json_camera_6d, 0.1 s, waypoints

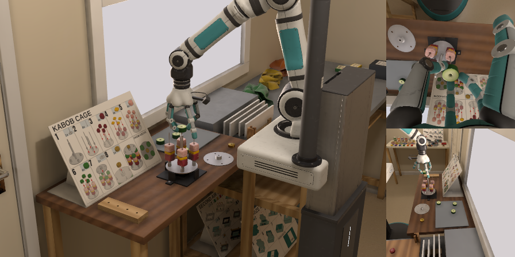R -39 -7 2085, 0 92 40, -99 4 -9, 32, tips 0 -23 147, 104 -34 136, 14 20 147, -15 20 147, -103 -33 138. Base. Camera 1918, 0 -91 -41
{"arm": {"position": [-0.039, -0.007, 2.085], "rotation": [0.103, 0.400, -0.911, -0.995, 0.041, -0.094], "gripper": 0.032, "thumb": [0.000, -0.023, 0.147], "index": [0.104, -0.034, 0.136], "middle": [0.014, 0.020, 0.147], "ring": [-0.015, 0.020, 0.147], "little": [-0.103, -0.033, 0.138]}, "base": [0.000, 0.000, 0.000]}

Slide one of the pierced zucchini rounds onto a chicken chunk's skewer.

{"arm": {"position": [-0.039, 0.028, 2.101], "rotation": [0.103, 0.400, -0.911, -0.995, 0.041, -0.095], "gripper": 0.017, "thumb": [0.000, -0.019, 0.145], "index": [0.104, -0.034, 0.136], "middle": [0.013, 0.018, 0.146], "ring": [-0.013, 0.017, 0.145], "little": [-0.107, -0.035, 0.134]}, "base": [0.000, 0.000, 0.000]}
